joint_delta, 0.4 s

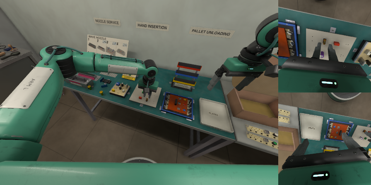R joints 112 73 -89 124 -72 104 -127, 429 -353 270, 0 0 -100, 0 100 0, 110. L joints 95 11 -104 91 94 -77 60, 553 -48 65, 0 0 -100, 33 94 0, 23. Torso joints 470. Camera 133 -1 560, 67 1 -74, 1 -100 0

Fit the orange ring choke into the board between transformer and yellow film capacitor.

R501500500499501501500500 L492498497498492506501500
